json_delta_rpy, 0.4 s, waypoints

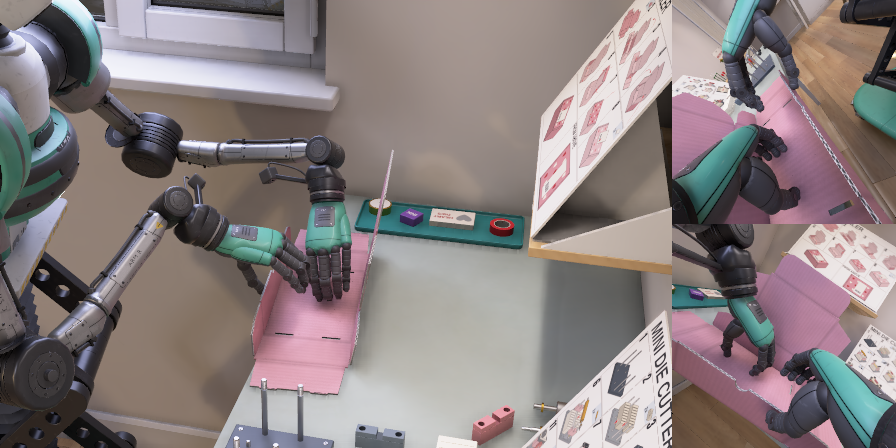R 416 58 871, 31 11 -94, 95 -3 31, 55, tips 17 15 124, 21 84 126, 4 85 125, -12 85 122, -28 86 110. L 487 145 818, 13 -2 -99, 8 100 -1, 53, tips 14 -15 124, 21 -84 125, 4 -84 125, -13 -85 122, -26 -83 111. Base. Camera 504 -1256 1704, 0 88 -48, 100 1 2

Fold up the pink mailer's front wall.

{"right": {"position": {"x": 5.1, "y": 2.7, "z": -33.7}, "rotation": {"roll": 8.9, "pitch": 26.5, "yaw": 4.8}, "grip": 0.56, "thumb": {"thumb_x": -0.1, "thumb_y": 0.7, "thumb_z": 0.0}, "index": {"index_x": 0.0, "index_y": -0.1, "index_z": 0.0}, "middle": {"middle_x": 0.0, "middle_y": -0.4, "middle_z": 0.0}, "ring": {"ring_x": 0.0, "ring_y": 0.2, "ring_z": 0.0}, "little": {"little_x": 0.0, "little_y": -0.1, "little_z": 0.0}}, "left": {"position": {"x": -0.6, "y": 2.9, "z": -10.1}, "rotation": {"roll": 0.3, "pitch": 0.5, "yaw": -0.1}, "grip": 0.61, "thumb": {"thumb_x": 0.7, "thumb_y": 4.8, "thumb_z": 0.5}, "index": {"index_x": 0.7, "index_y": 0.5, "index_z": 0.3}, "middle": {"middle_x": 0.0, "middle_y": 0.1, "middle_z": 0.0}, "ring": {"ring_x": -0.1, "ring_y": -0.3, "ring_z": 0.0}, "little": {"little_x": -1.0, "little_y": -4.1, "little_z": -2.1}}}
